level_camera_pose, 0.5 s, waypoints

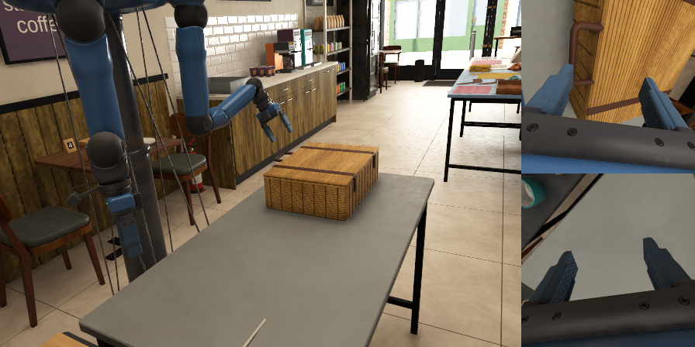R -329 441 796, 9 99 -11, -49 14 86, 83. L 54 421 1599, 44 87 -25, 76 -50 -41, 83. Base. Camera 1451, -3 34 94, 100 7 0
R418610449509599489451514586083 L513605650544587475576450459083 B500500500

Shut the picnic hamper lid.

R418610449509599489451514586090 L516601648543587475577450460090 B500501500
